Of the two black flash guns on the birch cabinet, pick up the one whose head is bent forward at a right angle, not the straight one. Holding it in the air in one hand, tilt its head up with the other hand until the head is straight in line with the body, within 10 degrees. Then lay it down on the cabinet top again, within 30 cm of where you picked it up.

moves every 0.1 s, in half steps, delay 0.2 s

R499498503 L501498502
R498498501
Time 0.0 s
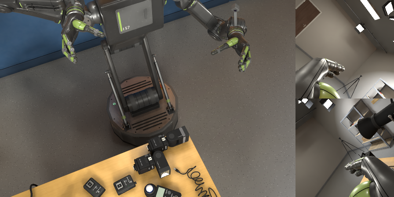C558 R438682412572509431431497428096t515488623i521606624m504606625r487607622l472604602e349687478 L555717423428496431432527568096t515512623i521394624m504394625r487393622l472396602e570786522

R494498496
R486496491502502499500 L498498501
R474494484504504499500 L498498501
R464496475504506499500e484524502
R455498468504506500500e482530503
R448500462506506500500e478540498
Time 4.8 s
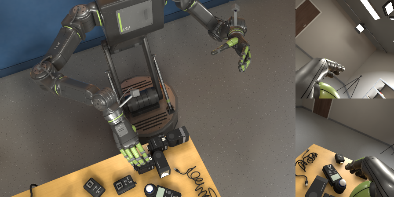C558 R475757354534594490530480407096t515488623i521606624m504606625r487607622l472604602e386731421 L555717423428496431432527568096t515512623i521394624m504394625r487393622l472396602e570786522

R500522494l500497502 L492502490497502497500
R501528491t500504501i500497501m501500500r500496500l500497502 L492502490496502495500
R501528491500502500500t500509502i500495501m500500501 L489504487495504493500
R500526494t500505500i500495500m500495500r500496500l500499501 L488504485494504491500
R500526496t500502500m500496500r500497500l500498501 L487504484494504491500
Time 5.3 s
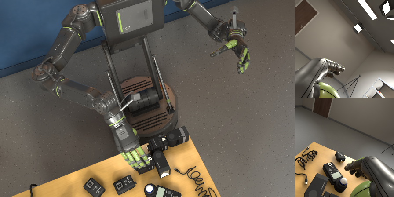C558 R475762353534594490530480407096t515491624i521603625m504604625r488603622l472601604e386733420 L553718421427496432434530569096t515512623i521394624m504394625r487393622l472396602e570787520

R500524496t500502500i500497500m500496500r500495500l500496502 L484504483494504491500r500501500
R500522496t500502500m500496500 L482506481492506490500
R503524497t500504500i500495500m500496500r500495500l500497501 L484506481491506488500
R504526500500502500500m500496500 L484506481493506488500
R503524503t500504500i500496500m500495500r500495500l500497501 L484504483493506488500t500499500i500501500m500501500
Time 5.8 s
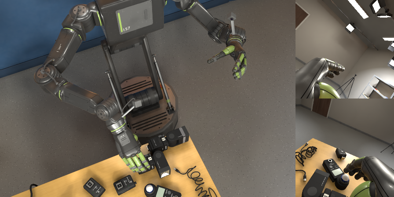C558 R475769351533594490529480406085t515498625i521596626m504598626r488596622l472597606e387736420 L550720416424499435440539570096t515512623i521394624m504394625r487394622l472396602e570786518

R503524503t500503500i500497500r500497500 L485506484491506488500
R504526505t500504500i500496500m500495500r500496500l500499500 L486506486491504488500
R506526504t500504500m500495500r500497500 L487504484494506490500
R506526504t500504500i500496500m500495500r500495500l499499500 L487504484494506490500l500501500
R505528502t500504500m500496500r500497500 L486506486493506488500
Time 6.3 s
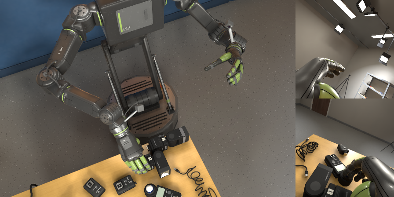C558 R476776351533594490528480406072t515503625i521589626m504591626r488590622l473589609e388739420 L546722411421503439448551569096t515511623i521396624m504395625r487394622l472396602e569785514

R503528503t500507500i500496500r500497500l499501499 L486506486491506488500
R501520504t499500500i500499500r500499500l499503499 L488504485491506488500l500501501
R501512504t500506500i500496500m500497500r500494500l499498499 L486504486494506490500r500501500
R501504504t500499500i500499500m500499500r500498500l499499499 L487504488493506488500
Rt500510500i500488500m500488500r500488500l500495498 L487504488491506488500l500499500
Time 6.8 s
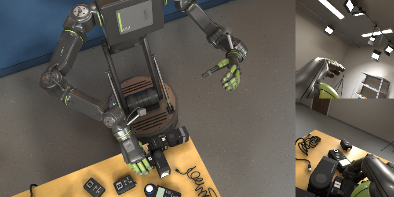C558 R478784351533594490528480406060t515510625i521584625m504586626r488585622l473584611e389743420 L542725406418507443458560568096t515511623i521395624m504395625r487394622l472397603e566785508

Rt500511500i500488500m500488500r500488500l500492499 L489504487492504490500
Ri500489500m500487500l500491500 L489504487494504490500m500501500
Rt500504499i500497499m500499499r500499500l500494500 L487504488493506488500
Rt501523495i500491498m500497498r500497499l501500500 L487504490494506490500
Rt502540488i500483495m500493497r500495499l501500500 L491502493494504491500
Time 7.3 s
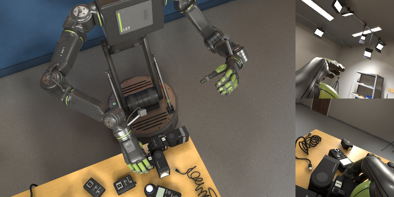C558 R478785351533594490528480406044t516515625i521573626m504574626r487574622l472575609e390743420 L539726402416512447468569565096t515511623i521395624m504395625r488395622l472398604e563785502

Rt502545484i500479494m500489497l500499500 L493502494495504493500
Rt502543484i499478494r501494499l500499500 L493502494495502493500
Rt502544483i499475493m500486496 L494502496496502495500
Rl500499500 L495500498
Rt501542485i500476493m501487497 L497498499499502498500
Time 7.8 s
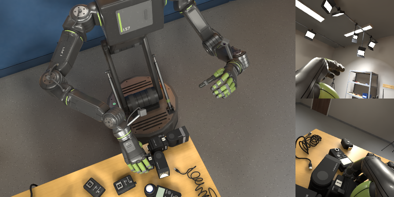C558 R478785351533594490528480406041t517518624i521573625m504575625r487574622l473574609e390743420 L536728399415516450477574563096t515511623i521395624m504395625r488395622l472398604e560784497

Rt500540486i500477494m501488497
Rt500537488i500479494
Rt499534489i499480495m500489497r500495499
Rt498532490i499482495m500490497
Rt498531491i500482496
hold
Rt498533491 L500496506
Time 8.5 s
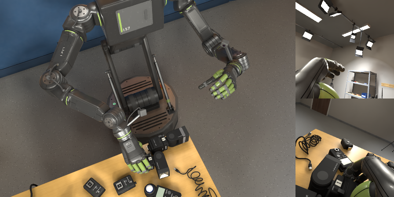C558 R478785351533594490528480406042t517517624i520573625m504574625r487574622l473574609e390743420 L536728398415517451479575563096t515511623i521395624m504395625r488395622l472398603e560784496

hold
hold
hold
Rt499534490
R499496503t499535489i499481495 L496498501497500499500t500499501i500501501l500499500
